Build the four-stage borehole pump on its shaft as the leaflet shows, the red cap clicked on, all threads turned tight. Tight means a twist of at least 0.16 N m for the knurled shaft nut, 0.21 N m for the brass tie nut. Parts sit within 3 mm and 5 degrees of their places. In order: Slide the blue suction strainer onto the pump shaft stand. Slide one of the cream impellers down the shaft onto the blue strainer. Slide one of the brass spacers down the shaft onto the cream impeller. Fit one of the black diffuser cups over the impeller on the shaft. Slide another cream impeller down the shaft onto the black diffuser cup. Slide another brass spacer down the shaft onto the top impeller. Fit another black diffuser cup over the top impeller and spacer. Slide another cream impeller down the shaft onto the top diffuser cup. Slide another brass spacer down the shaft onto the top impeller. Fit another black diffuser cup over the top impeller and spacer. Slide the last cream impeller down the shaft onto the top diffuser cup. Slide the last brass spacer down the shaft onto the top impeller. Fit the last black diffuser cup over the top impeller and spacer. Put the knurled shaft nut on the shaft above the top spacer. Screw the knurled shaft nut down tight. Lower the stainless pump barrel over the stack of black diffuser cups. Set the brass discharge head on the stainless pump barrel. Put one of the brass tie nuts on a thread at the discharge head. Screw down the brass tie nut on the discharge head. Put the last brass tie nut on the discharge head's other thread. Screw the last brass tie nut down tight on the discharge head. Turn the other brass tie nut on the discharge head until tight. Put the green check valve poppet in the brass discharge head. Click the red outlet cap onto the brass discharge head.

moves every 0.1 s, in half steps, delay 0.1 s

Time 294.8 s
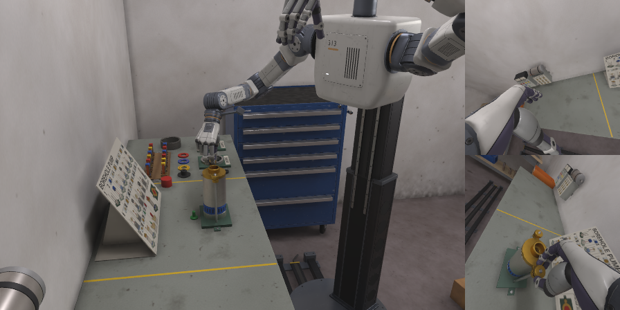C522 R482643581501600500455500411020t515529624i524564625m506565625r491540559l479540553e534599673 L539521466500600500579500561096t515512623i521394624m504394625r487393622l472396602e626511450

R498500499500614500500
R498500499502614501500r499501499l500501499
R498500499502614501500
R498500499502610501500
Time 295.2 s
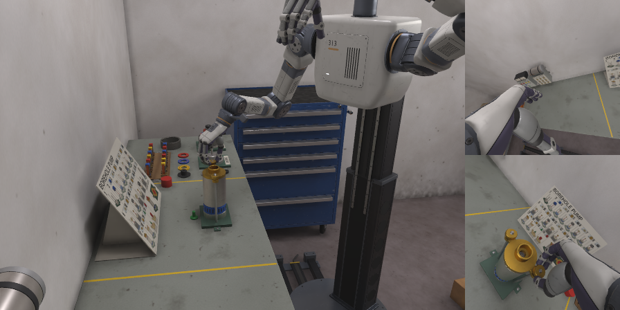C522 R482643581500600499405500469020t515529624i524564625m505564625r490541557l478541552e552617654 L539521466500600500579500561096t515512623i521394624m504394625r487393622l472396602e626511450

R498500499502590501500m501497499r500501499l500501499
R500500500503564499500t500507498i499496499m500498499
R500500500503534499500t500502500i500499500m500499500r500500501l500499500
Rt501499500i500502500m500501500r500499501l500499501
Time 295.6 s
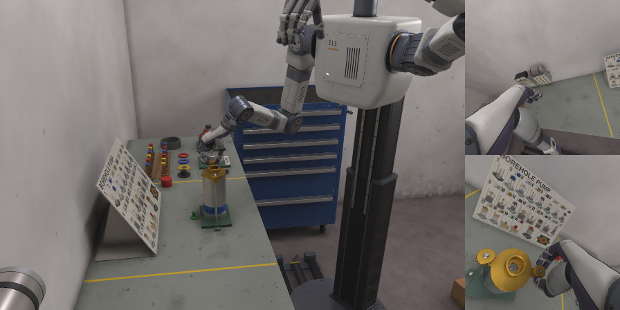C522 R482643581500600499401500517021t514528624i524564625m506564625r490542556l478542551e557624637 L539521466500600500579500561096t515512623i521394624m504394625r487393622l472396602e626511450

Rt501497500i500504500m500503500
R500500500500498500500t501495500i500507500m500506500r500500501
Rt500495500i500506500m500506500r500499504l501498502
Rt500497500l501499505
